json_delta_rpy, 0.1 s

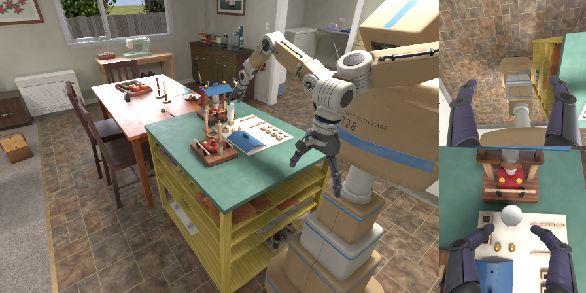R 40 -861 181, 0 -50 -87, -100 -1 0, 65, tips 0 -41 146, 0 41 147. L 408 41 344, 0 0 -100, 0 -100 0, 126, tips 0 75 146, 0 -74 147. Base. Camera 892 342 768, -44 -72 -53, -85 53 -2

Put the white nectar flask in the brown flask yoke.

{"right": {"grip": 0.52}}
